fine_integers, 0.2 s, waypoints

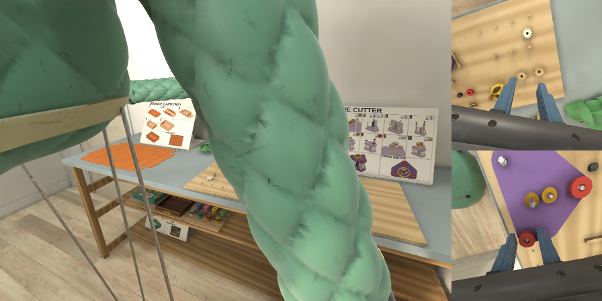R 594 -323 125, 0 0 -100, 100 -8 0, 33. L 708 16 191, 0 0 -100, 52 86 -1, 33. Base. Camera -77 -390 458, 84 41 -36, 42 -91 -5
59354,-32300,12521,-23093,-21279,-20,3313,70818,1551,19076,-8399,-30245,73,3327,0,0,0

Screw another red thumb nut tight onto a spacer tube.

59403,-32464,12462,-16611,-26580,-20,3312,70827,1383,19085,-8400,-30240,51,3327,-2,5,-1
